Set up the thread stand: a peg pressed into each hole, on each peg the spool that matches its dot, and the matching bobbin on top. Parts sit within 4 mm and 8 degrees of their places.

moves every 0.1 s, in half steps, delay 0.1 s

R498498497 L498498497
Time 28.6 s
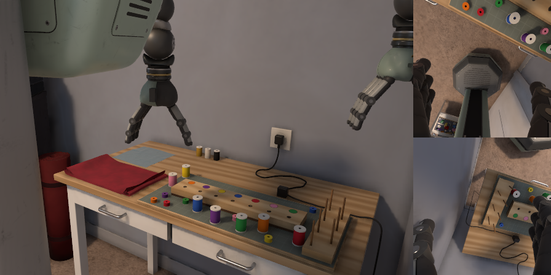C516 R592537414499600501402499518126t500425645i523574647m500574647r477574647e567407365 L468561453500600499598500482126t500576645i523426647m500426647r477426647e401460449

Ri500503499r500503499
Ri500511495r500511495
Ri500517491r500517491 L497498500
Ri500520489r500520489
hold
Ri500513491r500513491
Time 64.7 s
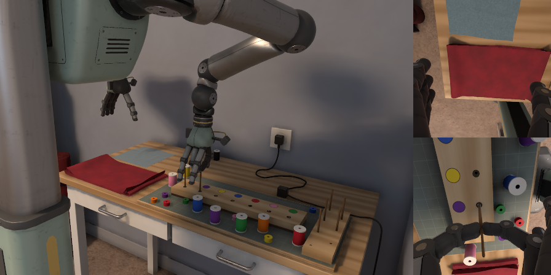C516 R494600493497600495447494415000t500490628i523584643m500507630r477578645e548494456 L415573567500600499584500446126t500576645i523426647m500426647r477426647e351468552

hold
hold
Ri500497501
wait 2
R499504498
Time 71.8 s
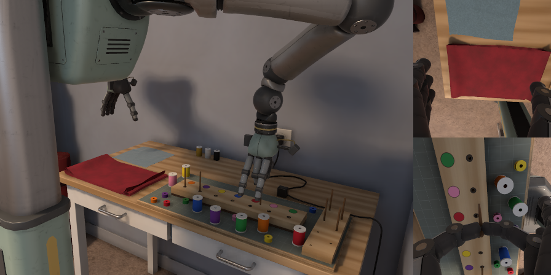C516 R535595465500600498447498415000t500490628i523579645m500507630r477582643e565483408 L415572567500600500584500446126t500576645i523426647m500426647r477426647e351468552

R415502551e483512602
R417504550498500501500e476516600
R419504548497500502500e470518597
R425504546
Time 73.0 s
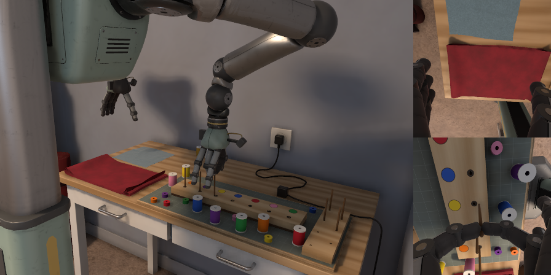C516 R505598484498600495447495415000t500490628i523578645m500507630r477578644e555490445 L415573567500600500584500446126t500576645i523426647m500426647r477426647e351468552

R506504508
R502506503
R500510500
R497514500
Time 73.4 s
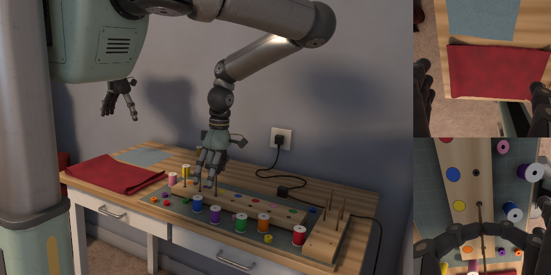C516 R507600486498600495447495415000t500490628i523578645m500507630r477578644e555490445 L415573568500600499584500446126t500576645i523426647m500426647r477426647e351468552

R497510500
hold
hold
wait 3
R502502496
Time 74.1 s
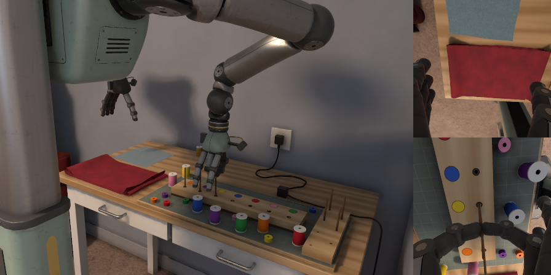C516 R506601486498600495447495415000t500490628i523578645m500507630r477578644e554492446 L415573567500600499584500446126t500576645i523426647m500426647r477426647e351468552

R505508496
R503514495
R502518496
R500520497
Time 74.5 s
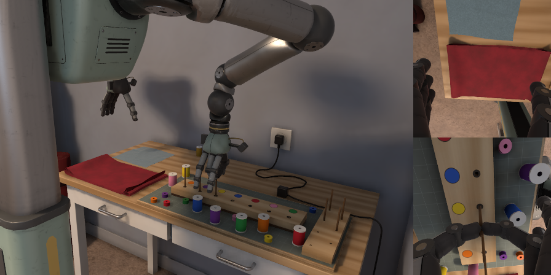C516 R507603486498600495447495415000t500490628i523578645m500507630r477578644e554492445 L415573567500600500584500446126t500576645i523426647m500426647r477426647e351468552

R501520494
R501518494
hold
hold
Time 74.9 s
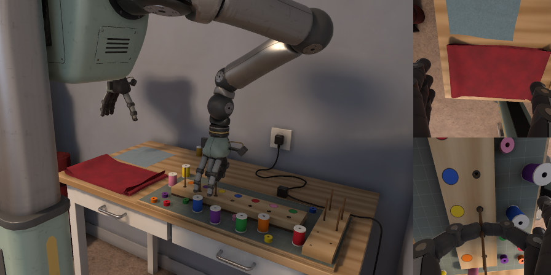C516 R507605486498600496447495415000t500490628i523578645m500507630r477578644e554494445 L415573567500600500584500446126t500576645i523426647m500426647r477426647e351468553

R500506497t500509494m500484490
R500502497t500500499m500499500
Rt500499500
R500502497m500501500
Rt500499500
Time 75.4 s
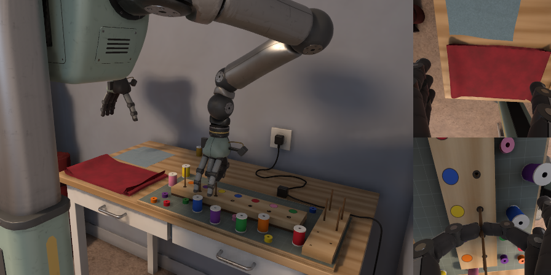C516 R507605486498600495447495415001t500489628i523578645m500507630r477578644e554494445 L415573568500600499584500446126t500576645i523426647m500426647r477426647e351468553

R500496497t500498500i500502499m500501500r500502499
R500482497t500494500i500505498m500506500r500505498
R505468496t500489502i500513493m500511500r500514493
R531472481t500491501i500514492r500515492
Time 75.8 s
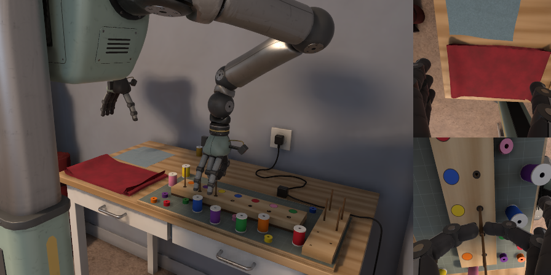C516 R507603486498600495447495415007t500486628i523581644m500511630r477581643e554493445 L415573568500600499584500446126t500576645i523426647m500426647r477426647e351468552

R558482464t500496500i500513492m500506500r500513492e530474444
R578490454i500512491r500512491e531474430
R586496451502500499500t500501500i500510492r500509493e528480422
R587498452i500508494r500507494e524486417
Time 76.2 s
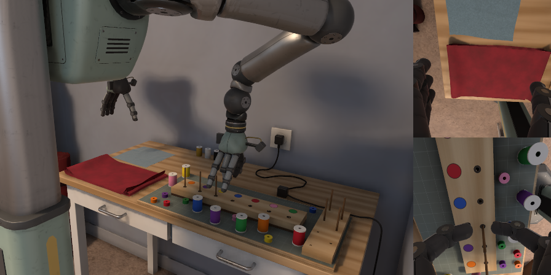C516 R521599478498600496447495415021t500480628i523596634m500518630r477597634e560488434 L415573567500600499584500446126t500576645i523426647m500426647r477426647e351468552

R585498453503500500500e518484420
R587500452
R587498452502500499500
R586498451
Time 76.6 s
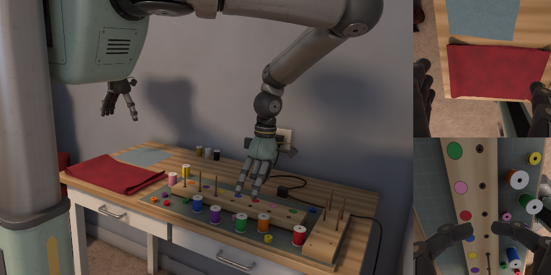C516 R541599468498600497447497415020t500480629i523603629m500518630r477602629e564484416 L415573567500600499584500446126t500576645i523426647m500426647r477426647e351468552

R587500452502500499500
R587500452
R585498453502500499500
R585498453e496490460
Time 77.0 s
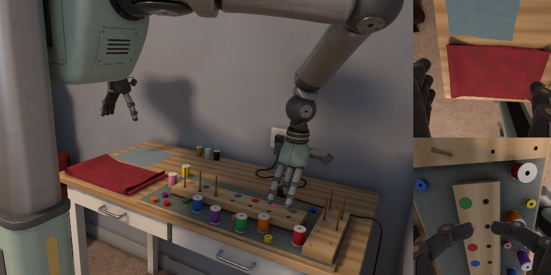C516 R560599457499600498447498415020t500480629i523603629m500518630r477602629e564482400 L415572567500600500584500446126t500576645i523426647m500426647r477426647e351468552

R584498452502500499500e496490465
R583500453e495494471
R580500456502500499500e496496478
R560498466
